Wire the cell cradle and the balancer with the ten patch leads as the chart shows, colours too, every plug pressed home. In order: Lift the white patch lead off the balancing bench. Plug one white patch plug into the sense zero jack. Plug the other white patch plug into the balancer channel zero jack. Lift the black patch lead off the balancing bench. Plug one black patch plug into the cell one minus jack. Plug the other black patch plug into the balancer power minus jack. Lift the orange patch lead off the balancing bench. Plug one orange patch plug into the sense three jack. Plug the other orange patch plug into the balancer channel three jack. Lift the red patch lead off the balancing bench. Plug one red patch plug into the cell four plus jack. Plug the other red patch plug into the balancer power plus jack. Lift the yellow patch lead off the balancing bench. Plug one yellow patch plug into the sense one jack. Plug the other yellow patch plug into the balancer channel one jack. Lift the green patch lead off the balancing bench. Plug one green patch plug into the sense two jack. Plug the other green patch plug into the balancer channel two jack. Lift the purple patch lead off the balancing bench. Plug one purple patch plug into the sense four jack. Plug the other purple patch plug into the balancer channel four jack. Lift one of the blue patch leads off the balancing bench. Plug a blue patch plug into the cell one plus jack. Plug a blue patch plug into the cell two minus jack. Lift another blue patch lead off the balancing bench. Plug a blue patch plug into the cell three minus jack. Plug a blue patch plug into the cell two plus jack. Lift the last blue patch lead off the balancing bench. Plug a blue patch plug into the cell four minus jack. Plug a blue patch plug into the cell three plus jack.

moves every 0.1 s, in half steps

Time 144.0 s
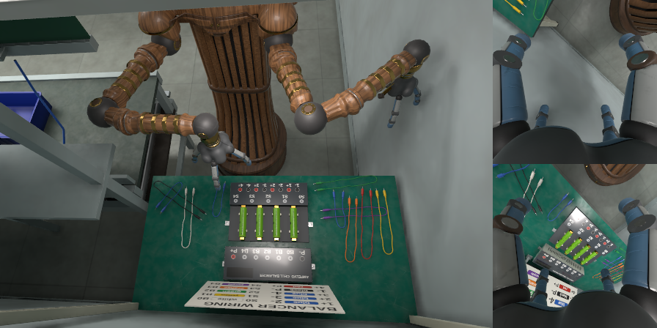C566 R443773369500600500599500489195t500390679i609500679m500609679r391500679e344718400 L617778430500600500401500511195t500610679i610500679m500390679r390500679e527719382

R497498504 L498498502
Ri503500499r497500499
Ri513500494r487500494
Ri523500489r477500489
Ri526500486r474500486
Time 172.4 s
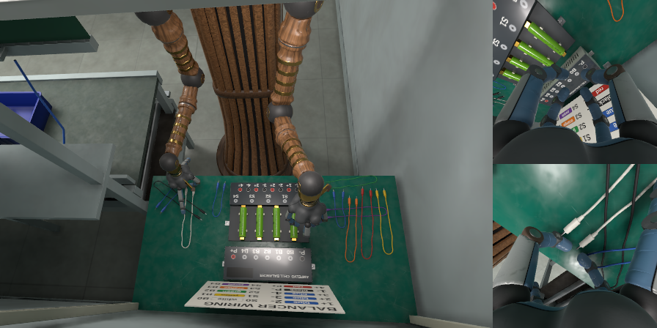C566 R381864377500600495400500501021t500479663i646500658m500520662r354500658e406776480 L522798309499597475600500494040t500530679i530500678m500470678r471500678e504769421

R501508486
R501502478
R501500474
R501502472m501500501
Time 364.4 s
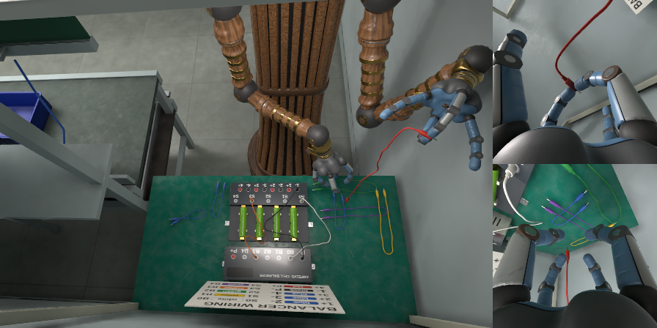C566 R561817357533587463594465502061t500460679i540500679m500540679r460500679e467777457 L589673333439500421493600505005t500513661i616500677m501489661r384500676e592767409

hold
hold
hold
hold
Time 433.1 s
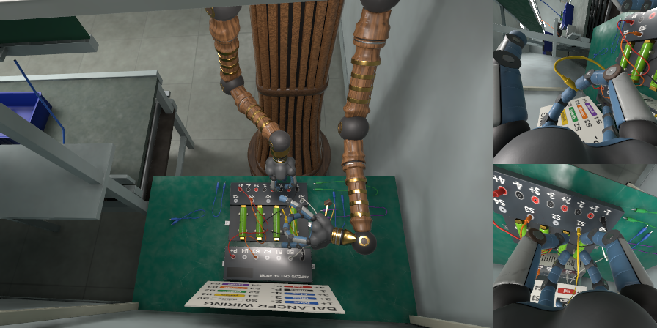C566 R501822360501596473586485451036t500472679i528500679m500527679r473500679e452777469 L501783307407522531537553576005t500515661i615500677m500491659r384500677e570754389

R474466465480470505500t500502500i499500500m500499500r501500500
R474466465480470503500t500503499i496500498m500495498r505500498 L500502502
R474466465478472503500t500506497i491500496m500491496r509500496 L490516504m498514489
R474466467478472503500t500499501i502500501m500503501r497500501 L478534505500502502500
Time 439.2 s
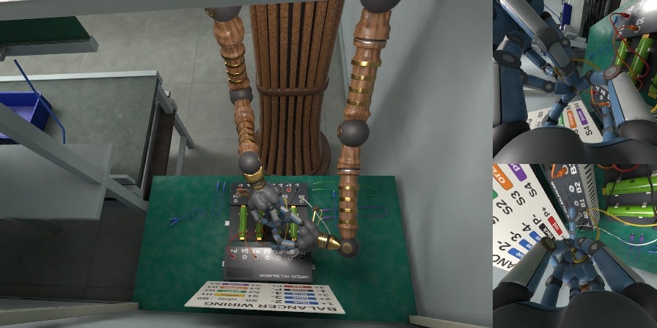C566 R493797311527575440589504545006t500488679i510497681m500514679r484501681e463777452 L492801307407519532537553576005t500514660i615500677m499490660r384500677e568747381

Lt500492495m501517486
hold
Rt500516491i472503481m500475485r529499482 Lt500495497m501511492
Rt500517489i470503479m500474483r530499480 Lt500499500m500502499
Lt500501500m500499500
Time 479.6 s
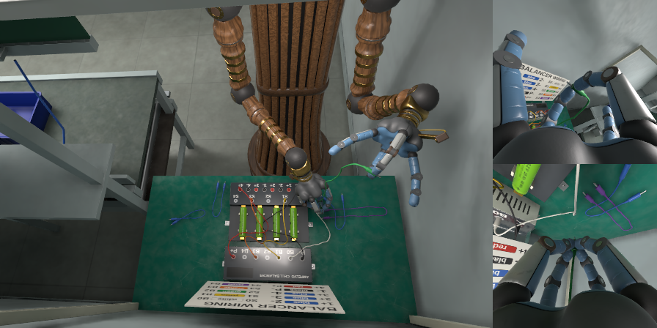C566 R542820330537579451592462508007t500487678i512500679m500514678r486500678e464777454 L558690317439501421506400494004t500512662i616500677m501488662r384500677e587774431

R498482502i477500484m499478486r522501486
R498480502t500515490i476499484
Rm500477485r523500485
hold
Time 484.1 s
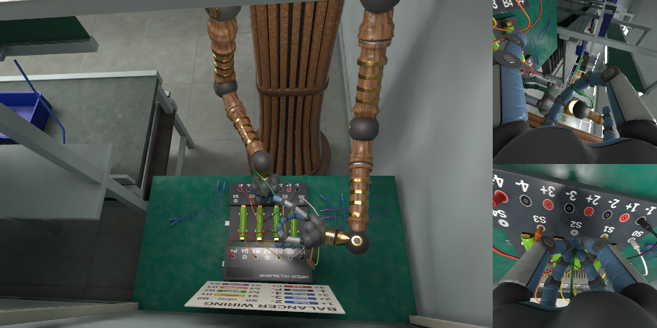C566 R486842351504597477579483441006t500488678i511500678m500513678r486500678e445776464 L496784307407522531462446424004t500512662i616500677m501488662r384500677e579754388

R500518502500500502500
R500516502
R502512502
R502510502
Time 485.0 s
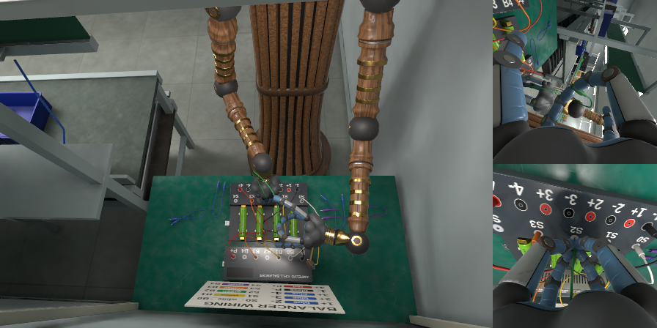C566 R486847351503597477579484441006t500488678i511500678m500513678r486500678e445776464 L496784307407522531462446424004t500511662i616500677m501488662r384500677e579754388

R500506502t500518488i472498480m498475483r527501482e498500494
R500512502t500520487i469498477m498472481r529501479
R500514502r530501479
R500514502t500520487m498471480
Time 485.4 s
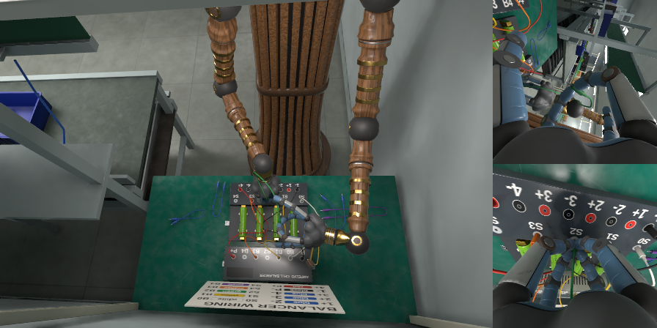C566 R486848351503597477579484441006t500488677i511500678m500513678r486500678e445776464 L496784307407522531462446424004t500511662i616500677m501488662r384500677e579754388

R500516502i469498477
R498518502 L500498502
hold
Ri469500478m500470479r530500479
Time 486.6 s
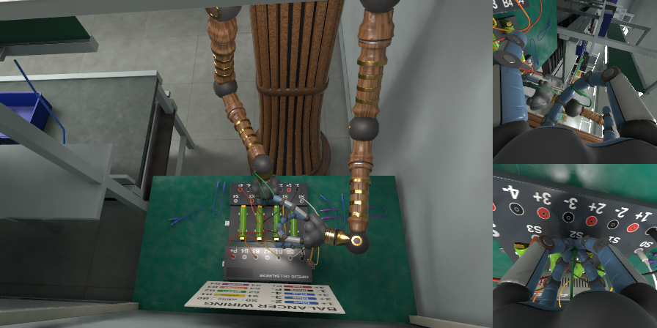C566 R486851351503597477579484441010t500486678i513501679m500515678r484500679e445776464 L496784307407522531462446424004t500511662i616500677m501488662r384500677e579754388

Rt500496500i503500499m500503499r497500499
Rt500489501i513500500m500510500r489500500
Rt500489501i513499501m500511501
Rt500491501m500508501r493500501
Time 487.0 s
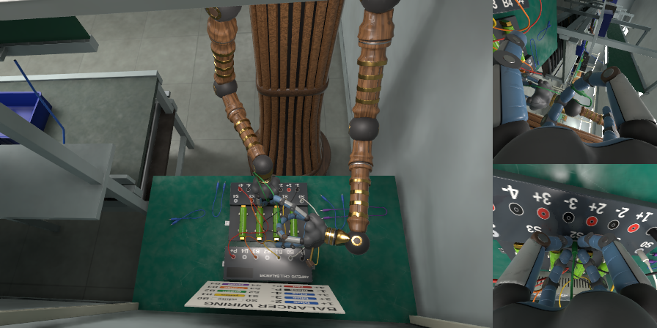C566 R486851351503597477579484441026t500478678i523500678m500523678r476500678e445776464 L496784307407522531462446424004t500511662i616500677m501488662r384500677e579754388

Rt500493501i504500501
hold
Rt500495501i502500500
R500498502t500496502i502500501 L500498502
R500494502t500498501i499500499m500498499r502500499
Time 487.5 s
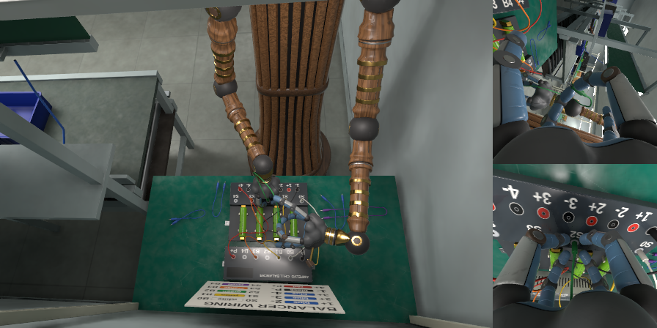C566 R486850351503597477579484441034t500472678i527500679m500526679r474500679e445776464 L496784307407522531462446424004t500511662i616500677m501488662r384500677e579754388

R500490502t500503499i493500497m500493497r507500497
R500488502t500508497i488500495m500489495r511500495
R500480502t500506498i492500497m500493497r507500497
R502468502t500500501i501500500m500502500r498500500
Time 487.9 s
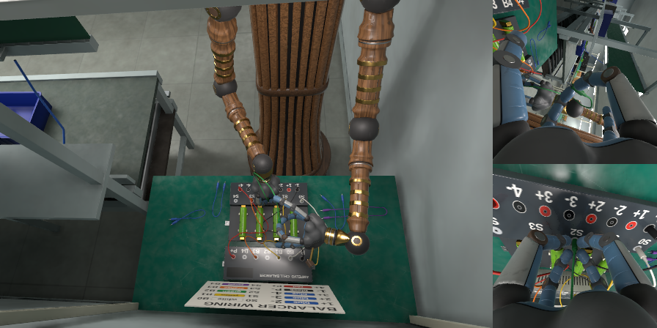C566 R486848351503597477579484441020t500478676i518500675m500518675r482500675e444776464 L496784307407522531462446424004t500511662i616500677m501488662r384500677e579754388

R500458506t500492502i513500504m500513504r488500504
R499450514t500495502i510500504m500509504r491500504
R497442532t500492501i511500503m500511503r489500503
R494434554t500499501i502500501m500501501r498500501
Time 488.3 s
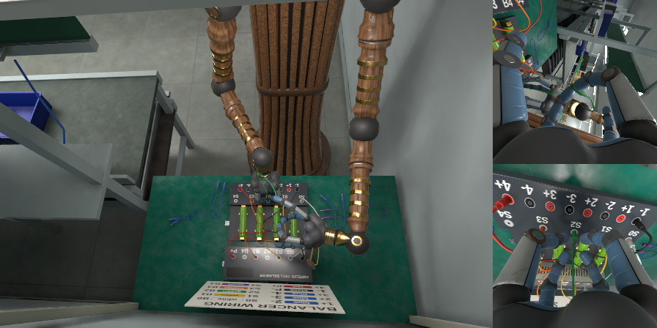C566 R486837354503597477579483441038t500471679i528500679m500528679r472500679e441775466 L496784307407521531462446424004t500511662i616500677m501488662r384500677e579754388

R488432555496496502500t500503499i497500499m500497499r503500499e447488526
R486434543492486502500t500501500i499500500m500499500r501500500
R487446515488478505500t500503499i497500499m500497499r503500499
R489458480484474505500t500509496i487500494m500487494r512500494
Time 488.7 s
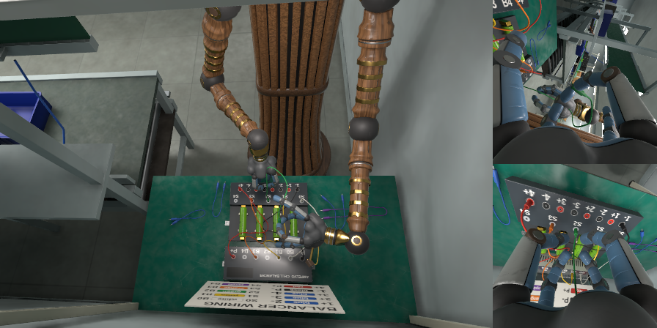C566 R483822363503596471584482449036t500472679i528500679m500527678r473500678e430772472 L496784307407522531462446425004t500511662i616500677m501488662r384500677e579754388

R490464464482472505500t500500501i499500500m499500500r499500500
R488466462480472507500t500504498i493500497m500493497r507500497
R488466462480470507500t500496502i507500503m500507503r494500503 L494510504
R488464464480470505500i505500502m500504502e476492495 L482528505
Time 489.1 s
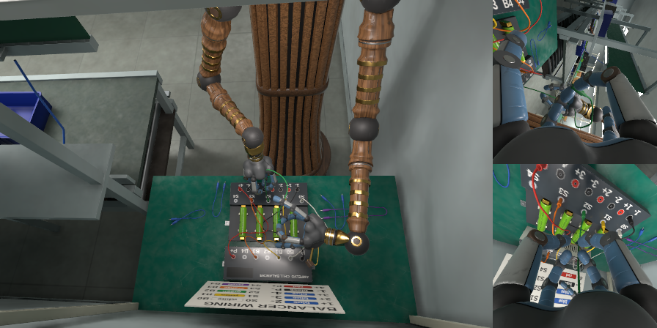C566 R480815353507591459594481472026t500476677i521500676m500521676r478500676e426771472 L495785307407522531462446424004t500511662i616500677m501488662r384500677e579754388

R488464464478472505500m500505503r495500503e472490495 L472548505
R488464464478472505500t500499501 L464562504500500500500
R488464462480472505500 L466560504
R488466462480470505500 L472548505
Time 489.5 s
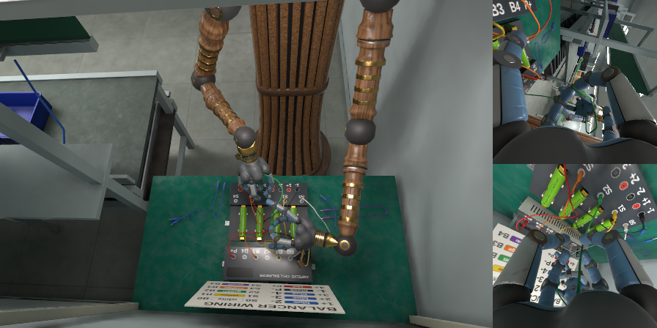C566 R478806344514585448598482497034t500473679i527500678m500527679r473500679e420769471 L488797308407521532462446424004t500511662i616500677m501488662r384500677e574750383

R488466464478470505500 L486526505
R488466464478472505500 L496508504
R488464464480472505500
R488464464480472505500e465484482
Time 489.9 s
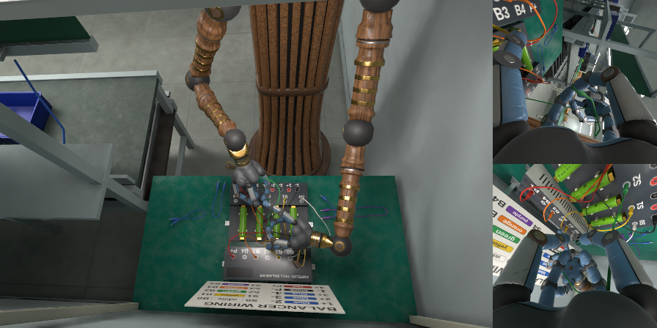C566 R475799335523577441597488522034t500473679i527500678m500527679r473500679e414767469 L486801308407521531462446424004t500511662i616500677m501488662r384500677e572748381

R488466462480472505500 L502496502500500500500
R488466462480470505500
R500464462480472503500
R516464461482476503500
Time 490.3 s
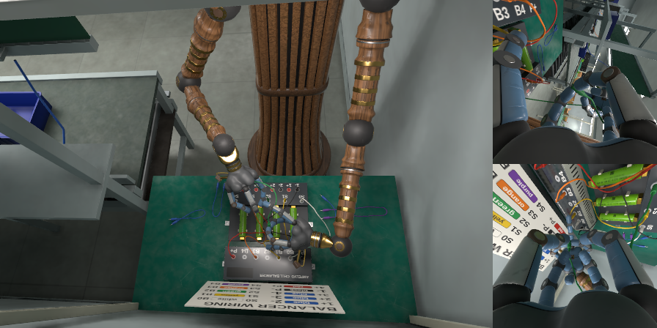C566 R473791326534569436590497544034t500473679i527500678m500527679r473500679e405762463 L485801308407521531462447424004t500511662i616500677m501488662r384500677e572748381

R533470468488486503500 L504498504
R543482480494496500500
R536490492
hold
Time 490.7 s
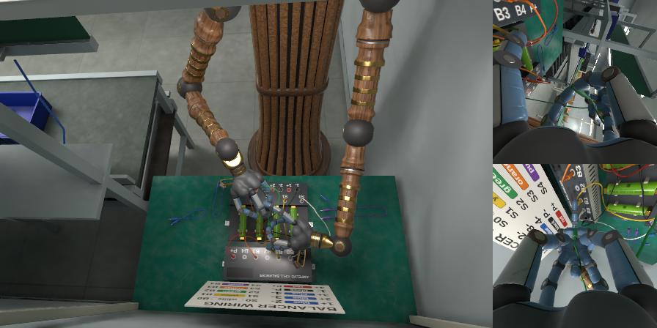C566 R481787320537566435587500550034t500473679i527500678m500527679r473500679e408764457 L486801308407521531462447424004t500511662i616500677m501488662r384500677e572748381

R504498504
hold
hold
hold
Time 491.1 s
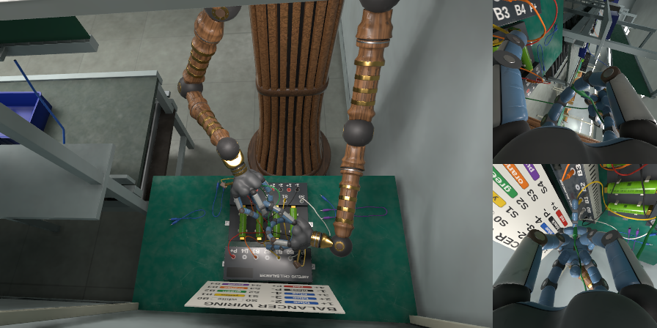C566 R481786321537566435587500550034t500473679i527500678m500527679r473500679e408764457 L486801308407521531462447424004t500511662i616500677m501488662r384500677e572748381

hold
R506498502 L504496504
hold
hold
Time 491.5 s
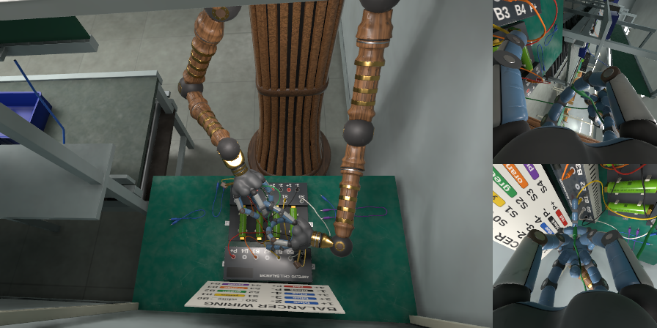C566 R481786320537566435587500550034t500473679i527500678m500527679r473500679e409764457 L486801308407521531462447424004t500511662i616500677m501488662r384500677e572748381

hold
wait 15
Re516508499
Re538520506
Re553526512
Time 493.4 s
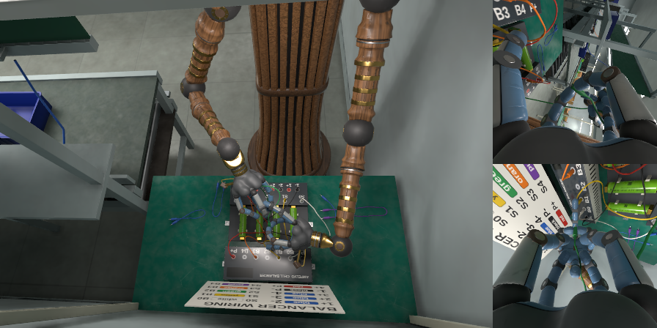C566 R481786320537566435587500550034t500473679i527500678m500527679r473500679e412766458 L486801308407521531462447424004t500511662i616500677m501488662r384500677e572748381

Re559526511
Re558524509
Re558522507
Re558520505
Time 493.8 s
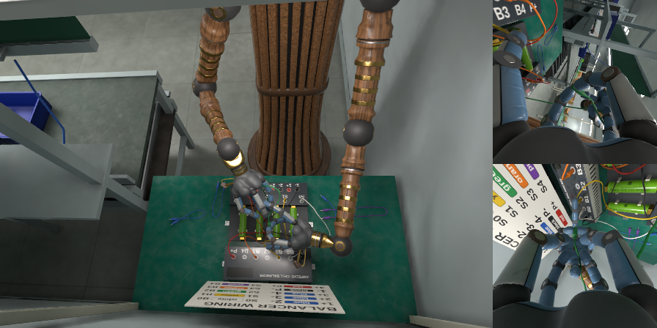C566 R481786320538566435587500550034t500473679i527500678m500527679r473500679e424771462 L486801308407521531462447424004t500511662i616500677m501488662r384500677e572748381

Re558518503
Re556518501
Re554514500
Re550512500
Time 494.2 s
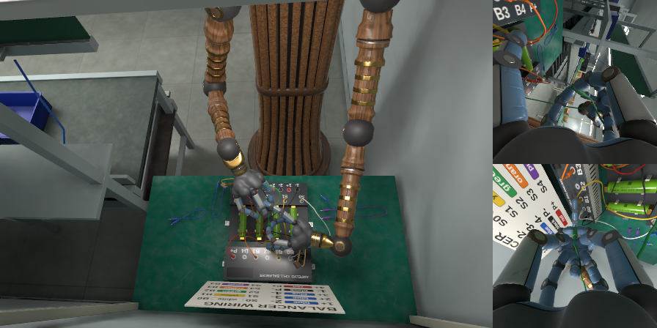C566 R481786320538566435587500550034t500473679i527500678m500527679r473500679e434774463 L486801308407521531462447424004t500511662i616500677m501488662r384500677e572748381

Re546510498
Re542510496
hold
hold
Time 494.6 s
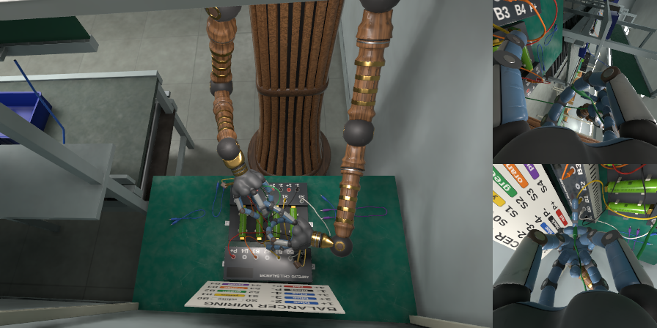C566 R481786320537566435587500550034t500473679i527500678m500527679r473500679e440775464 L486801308407521531462447424004t500511662i616500677m501488662r384500677e572748381

hold
hold
R510510492504502504500
R517522477508504508500
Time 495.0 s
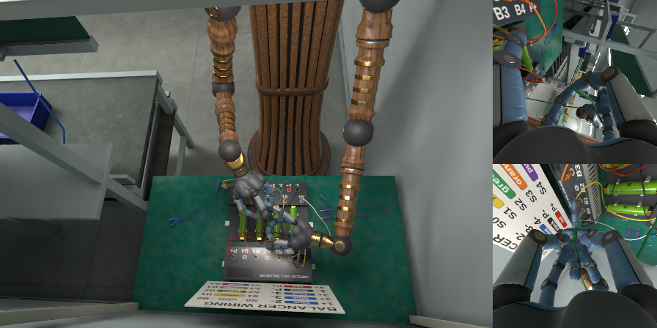C566 R482788319536568436587501549034t500473679i527500678m500527679r473500679e443776462 L486801308407521531462447424004t500511662i616500677m501488662r384500677e572748381

R523528471510506510500
R523528473510506510500
R517522479
R511516485502502504500
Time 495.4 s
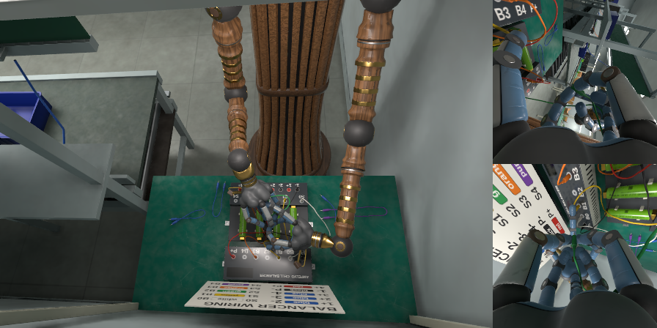C566 R486795313530573439588502547034t500473679i527500678m500527679r473500679e457777455 L486801308407521531462447424004t500511662i616500677m501488662r384500677e572748381

R506514490
R506514492 L500496504
R504508496
hold
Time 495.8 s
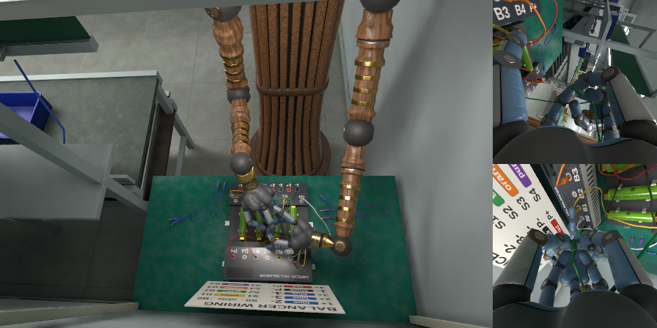C566 R487797311530574439589503546034t500473679i527500678m500527679r473500679e460777453 L486801308407521531462447424004t500511662i616500677m501488662r384500677e573748381

hold
Rt500503500i498500501m500497500r503500500
Rt500505500i496500501m500495500r505500500
Rt500505500i495500500m500495500r505500500
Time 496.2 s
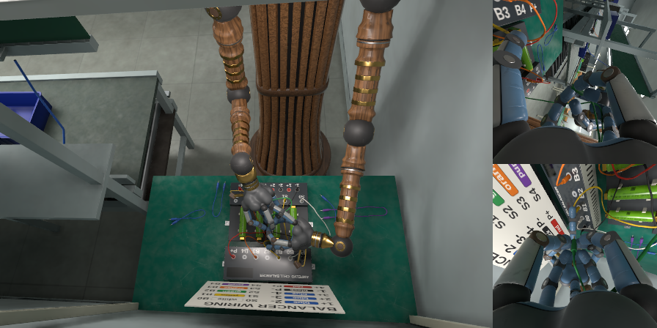C566 R487797311530574439589503546027t500477679i525500679m500524679r476500679e460777453 L486801308407521531462446424004t500511662i616500677m501488662r384500677e573748381

Rt500505500i494500500m500494500r505500500
Rt500505500i494500500m500494500r505500500
Rt500505500i494500500m500494500r506500500
Rt500506499i494500499m500494499r506500499
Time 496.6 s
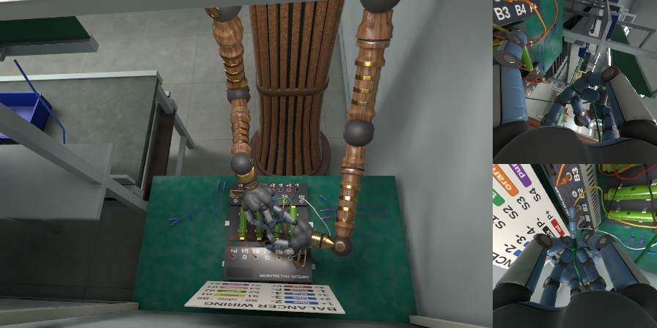C566 R487797311530574439589503546017t500481680i518500680m500518680r480500680e460777453 L486801308407521531462447424004t500511662i616500677m501488662r384500677e573748381

Rt500506499i494500499m500493499r507500499
Rt500507499i494500499m500493499r508499499
Rt500507499i493500499m500493499r508499498
Rt500507499i492500499m501492499r510499498
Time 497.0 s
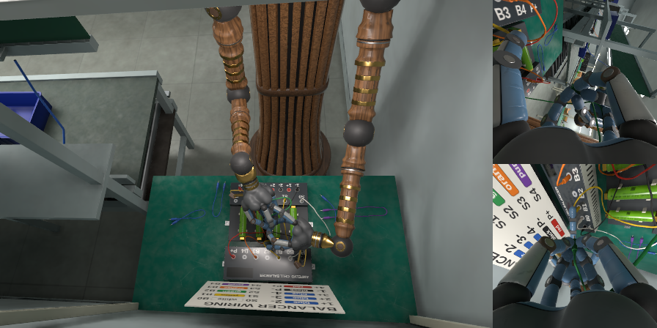C566 R487797311530574439589503546011t500485681i516500681m499515681r483501681e460777453 L486801308407521531462447424004t500511662i616500677m501488662r384500677e573748381

Rt500508498i491500498m501496498r511499497
Rt500504498i490500498
Ri488500499r512498499
Ri487500497r507498496
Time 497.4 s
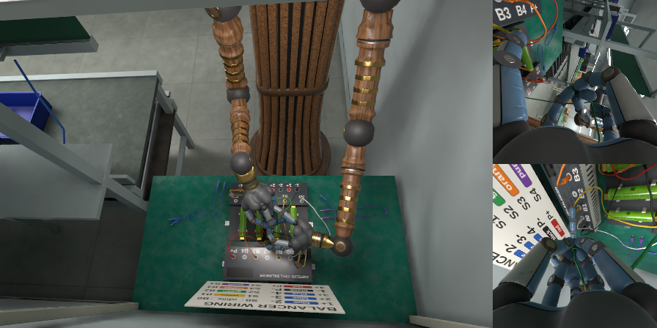C566 R487797311530574439589503546009t500486681i513500684m500515681r485502685e460777453 L486801307407521531462447424004t500511662i616500677m502488661r384500677e573748381

R502502500t500507497i487500494m500491496r512498493
Rt500511495i483500488m500484492r519498488
Rt500516491i477500483m500478487r526498484
Ri475500482m500477486r527497483
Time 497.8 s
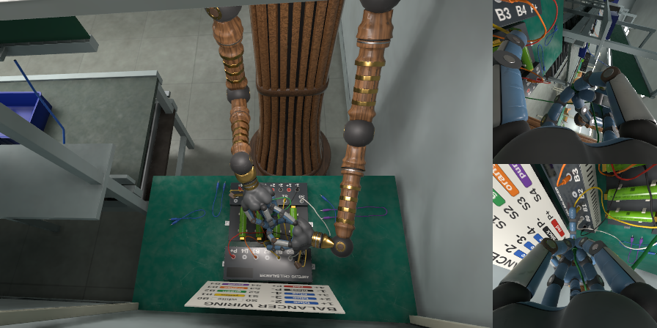C566 R487797311529574439589503546007t500488680i513500682m500514680r485503683e460777453 L486801307407521531462447424004t500511662i616500677m502488661r384500677e573748381

Rt500516491i474500484
hold
hold
Rt500519488i469500479m500473482r531497479 Lt500494496m498509494
Rt500520487i468500478m500471481r533497478 Lt500499500m500501500
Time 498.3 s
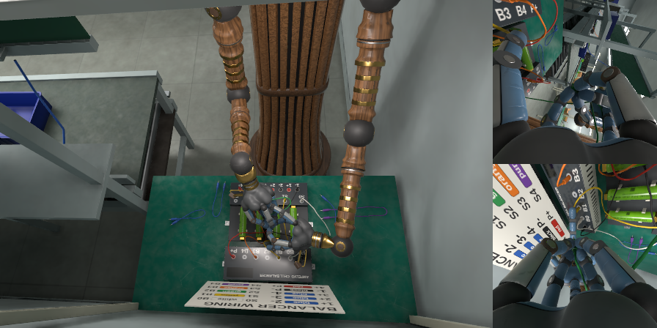C566 R487797311529574439589503546006t500488680i513500682m500514680r486503682e460777453 L486801307407521531462447424004t500511662i616500677m502488661r384500677e573748381

Lt500501500m500499500
Rt500520488 Lt500502499m500498500
Lt500502499m499497500
Lt500503499m499497500
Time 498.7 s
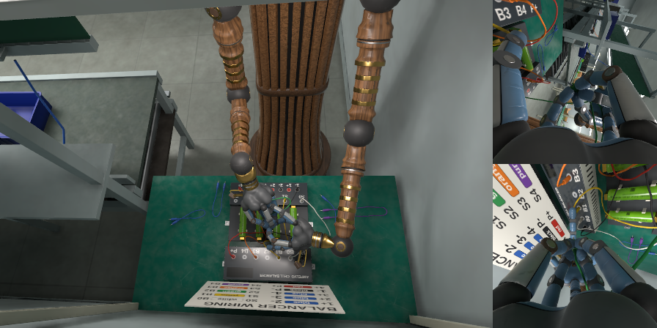C566 R487797311529574439589503546006t500488680i511500681m501513680r486504682e460777453 L486801307407521531462447424007t500514662i616500677m503487660r384500677e573748381

Lt500507501i513500494m498492502r488500494
Lt500508501i519500489m497491503r483500491
Lt500507502i523500486m496490504r480500487
Lt500503501i517500487m496491504r481500487
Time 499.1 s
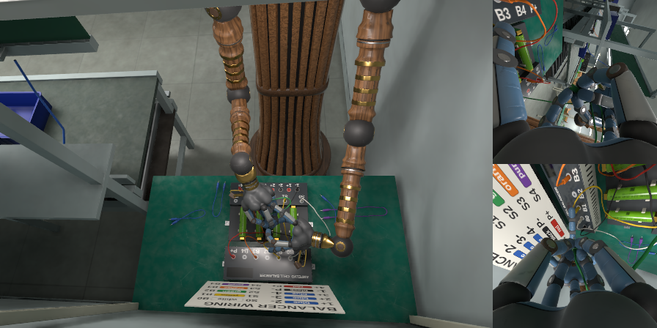C566 R487797311529574439589503546005t500488680i511499681m501513680r487503682e460777453 L486801307407521531462446424020t500522663i633500668m502482660r373500672e573748381

L506496504t500499500i512500490m496491505r481500486
L518492499t500498500i507500494m497493505r482501486
L528488495i508500493m500501501r488502489
L532488493i509501492m501505499r490502490
